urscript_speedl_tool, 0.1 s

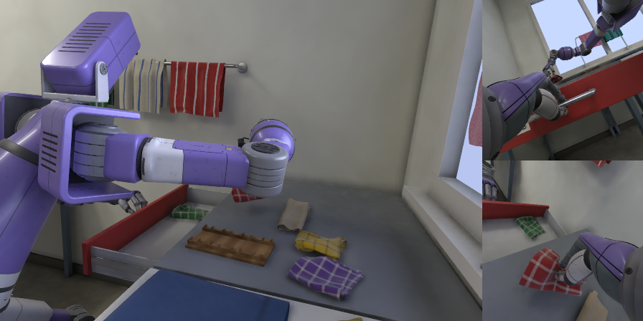R 49 297 991, 0 100 0, -23 0 97, 0, tips 15 33 124, 17 51 126, 6 45 63, -10 43 56. L -346 458 1066, 64 62 -46, -62 77 17, 0, tips 14 -44 123, 21 -55 125, 4 -50 123, -12 -48 120. Base. Camera 1157, 1 21 98, 100 -6 0

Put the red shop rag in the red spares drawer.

speedl(in_tool([0.017, 0.073, -0.006, 0.03, -0.04, 0.19]), a=5) # right
rq_move(255) # right
set_thumb([0.000, 0.000, 0.000]) # right
set_index([0.000, 0.000, 0.000]) # right
set_middle([0.000, 0.000, 0.000]) # right
set_ring([0.000, 0.000, 0.000]) # right
speedl(in_tool([0.000, 0.000, 0.000, 0.00, 0.00, 0.00]), a=5) # left
rq_move(255) # left
set_thumb([0.000, 0.000, 0.000]) # left
set_index([0.000, 0.000, 0.000]) # left
set_middle([0.000, 0.000, 0.000]) # left
set_ring([0.000, 0.000, 0.000]) # left
set_base([0.000, 0.000, 0.00])
